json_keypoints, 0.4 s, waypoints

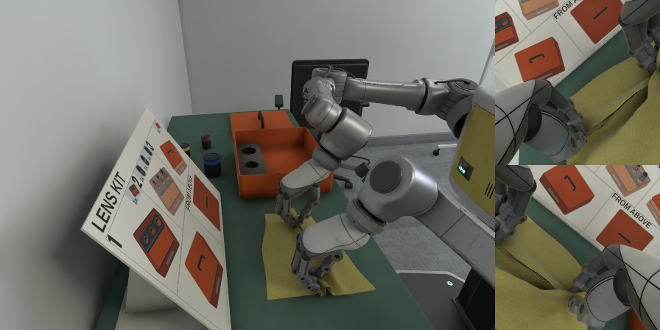R 583 126 839, -2 -1 -100, 97 23 -2, 0, tips 18 48 130, 24 63 134, 7 61 133, -11 61 131. L 558 281 838, -3 0 -100, -100 -8 3, 0, tips 18 -48 131, 24 -60 134, 6 -62 134, -11 -60 132. Base. Camera 649 682 1300, 8 -87 -49, -100 -7 -3
{"right": {"points": [585.3, 126.8, 959.0, 572.9, 123.7, 839.2, 592.3, 128.2, 838.8], "thumb": [18.5, 48.0, 130.4], "index": [23.7, 62.6, 134.0], "middle": [6.6, 60.8, 133.4], "ring": [-11.3, 61.4, 131.3]}, "left": {"points": [561.3, 281.2, 958.0, 548.0, 279.8, 838.3, 568.0, 281.5, 837.7], "thumb": [18.5, -48.4, 130.9], "index": [24.3, -59.9, 133.9], "middle": [6.2, -61.9, 133.8], "ring": [-11.0, -60.1, 131.7]}, "base": [0.0, 0.0, 0.000]}

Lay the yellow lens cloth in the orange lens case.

{"right": {"points": [583.7, 126.4, 958.9, 573.0, 123.7, 839.0, 592.5, 128.2, 838.8], "thumb": [17.4, 46.1, 131.6], "index": [24.5, 59.6, 134.2], "middle": [6.6, 61.2, 134.3], "ring": [-11.3, 59.0, 131.3]}, "left": {"points": [559.4, 281.8, 956.8, 545.7, 280.5, 836.9, 569.7, 282.5, 836.6], "thumb": [16.8, -41.0, 133.2], "index": [24.5, -61.3, 134.6], "middle": [6.2, -62.5, 134.1], "ring": [-11.0, -58.5, 131.7]}, "base": [0.0, -0.2, 0.000]}
